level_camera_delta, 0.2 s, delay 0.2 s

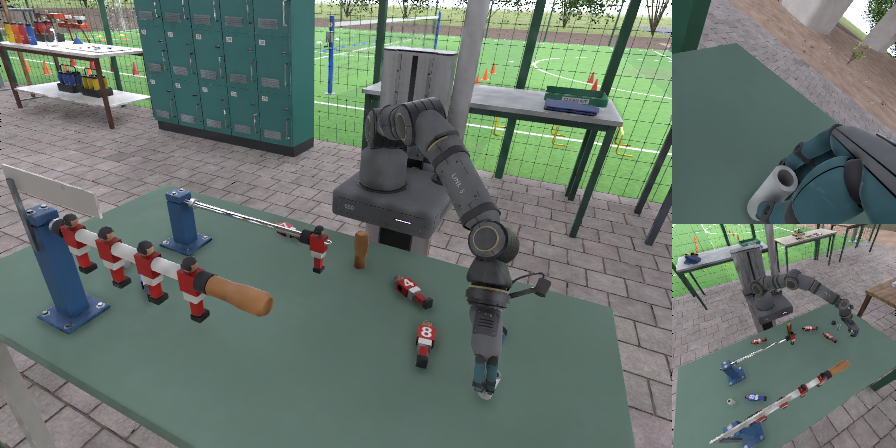R 257 515 437, 16 98 -9, -46 0 -89, 13, tips 13 26 104, 18 54 105, 3 50 105. Base. Camera 560, 2 48 87, 100 -3 0

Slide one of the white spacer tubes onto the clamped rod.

R442463568525500549487t501515495i499489496m500495498 B500500500
